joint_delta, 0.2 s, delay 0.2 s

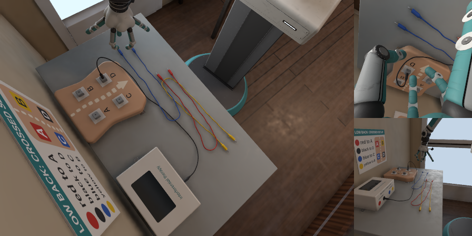R joints 36 42 99 5 31 -95, 543 -331 166, 14 -4 -99, 57 82 5, 53, tips 0 -34 146, 113 -37 129, 21 28 147, -20 27 147, -111 -36 131. Torso joints 760. Base. Camera 828 105 804, -29 -10 -95, -64 76 11

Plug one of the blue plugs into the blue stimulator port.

R535632369459572297500t500500500i500500500m500500500r500500500l498499498
